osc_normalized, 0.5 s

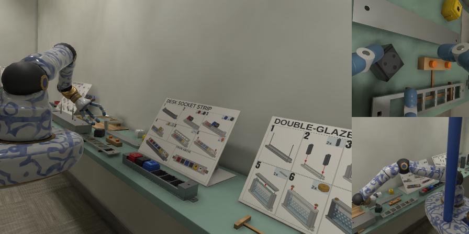R 378 480 99, 66 -40 -64, -18 -91 38, 69, tips 0 -43 146, 37 22 147, -37 22 146. Base. Camera 92 -790 338, 53 84 -15, 85 -52 10

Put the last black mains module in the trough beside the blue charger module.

[0.076, -0.067, -0.265, -0.002, 0.003, -0.110, 0.02, 0.000, 0.000, 0.000, 0.000, 0.000, 0.000, 0.000, 0.000, 0.000, 0.000, 0.000, 0.000]
